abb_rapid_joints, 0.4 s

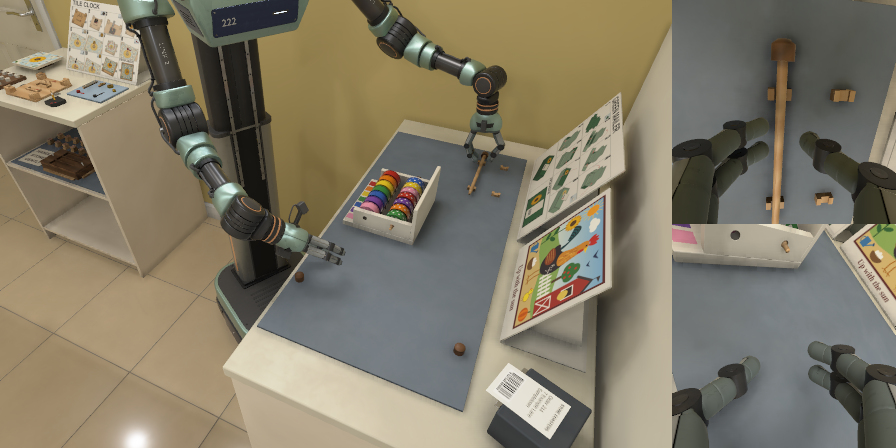R joints 14 2 69 53 -68 -31, 558 -80 56, 30 72 -62, 87 6 49, 41, tips 0 -29 145, 12 28 147, -12 29 147. L joints 9 40 72 37 -78 -161, 470 542 55, 12 7 -99, 86 50 13, 26, tips 0 22 145, 12 -21 147, -12 -21 147. Torso joints 907. Base. Camera 1164 -484 782, -62 43 -66, 57 82 0
T_ROB_R: MoveAbsJ [13.9,1.6,68.6,53.3,-68.0,-30.9], vmax, fine, tool0;
T_ROB_R: g_MoveTo 41.1;
T_ROB_R: Set_thumb [0.0,-29.5,145.2];
T_ROB_R: Set_index [11.5,28.5,146.7];
T_ROB_R: Set_middle [-11.5,29.0,146.9];
T_ROB_L: MoveAbsJ [9.1,40.1,71.8,37.2,-77.7,-161.0], vmax, fine, tool0;
T_ROB_L: g_MoveTo 25.9;
T_ROB_L: Set_thumb [0.0,22.2,145.3];
T_ROB_L: Set_index [11.5,-21.0,146.8];
T_ROB_L: Set_middle [-11.5,-20.6,146.8];
Set_torso [907.0];
Set_base [0.0,0.0,0.0];

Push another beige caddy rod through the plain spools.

T_ROB_R: g_MoveTo 41.2;
T_ROB_R: Set_index [11.5,28.7,146.7];
T_ROB_R: Set_middle [-11.5,28.9,146.9];
T_ROB_L: MoveAbsJ [9.7,37.5,67.2,34.7,-73.5,-163.0], vmax, fine, tool0;
T_ROB_L: g_MoveTo 20.0;
T_ROB_L: Set_thumb [0.0,18.7,144.1];
T_ROB_L: Set_index [11.5,-17.2,145.6];
T_ROB_L: Set_middle [-11.5,-16.7,145.7];
